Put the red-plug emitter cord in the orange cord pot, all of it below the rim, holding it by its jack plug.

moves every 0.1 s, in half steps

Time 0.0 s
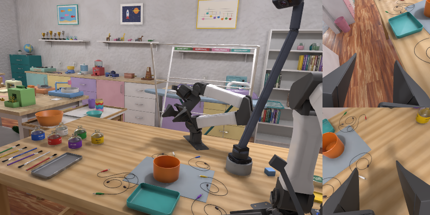C514 R509573500436560451435492575075 L532579345417542537553538576075

hold
R500498500504496502500
R499496498510488503495
R495490496520476507500
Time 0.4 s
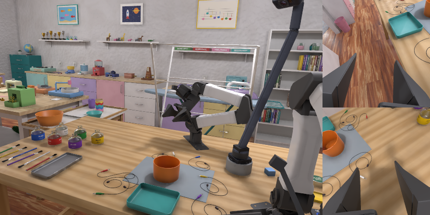C514 R509573499438561451431488572070 L532579345417542537553538576075

R489486498534462512495
R479486496542452516500
R470486490545446517496
R462490479546444518500
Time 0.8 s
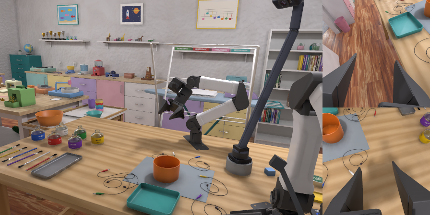C514 R504570498447568450416464541061 L532579345417542537553538576075

R450494467546442521496
R441500451545440524500
R435504436544440522496
R430510423542440523500
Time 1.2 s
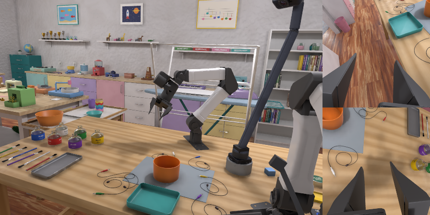C514 R492570488454575452416445495053 L532579345417542537553538576075

R426514411542440523496
R427522405542440526500
R431528401542438526496
R437530409540438527500
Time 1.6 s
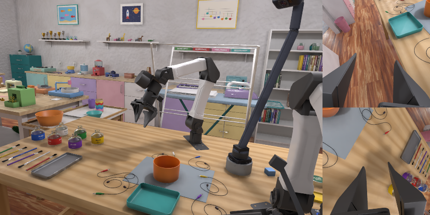C514 R478573470458579455438439451045 L532579345417542537553538576075

R439532415540438527495
R441538427539438529500
R443544440539438529496
R446546448538436531500
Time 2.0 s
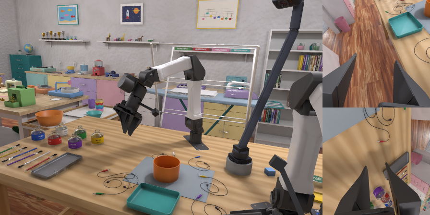C514 R465581455459582460480449416036 L532579345417542537553538576075

R449546448537436533500
R453546453537436533500
R455548456535438534500
R460552460534436535500
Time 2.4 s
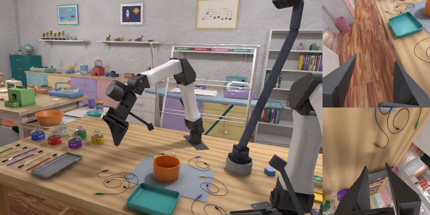C514 R457590447457582461525469408036 L532579345417542537553538576075

R465556464534438535500
R470556470532440533500
R476550478528446531500
R482538486522458526500
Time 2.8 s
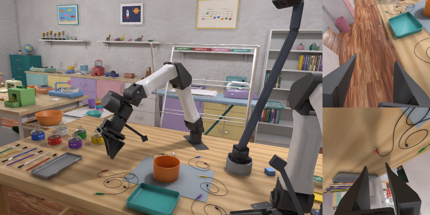C514 R452598442455580461556491418036 L532579345417542537553538576075

R490528493514470519500
R496520498510482510500
hold
hold
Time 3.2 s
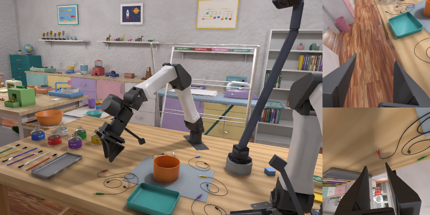C514 R451600442454579460565499424036 L532579345417542537553538576075

hold
R495518486500498500497
R489528476498498501495
R486542475497496502500
R490544483497496502500
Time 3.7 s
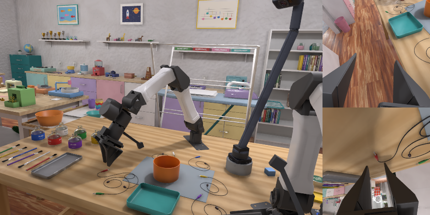C514 R450605439454579459566499425031 L532579345417542537553538576075

R494536489497496502500
R498526494
R502518496
hold
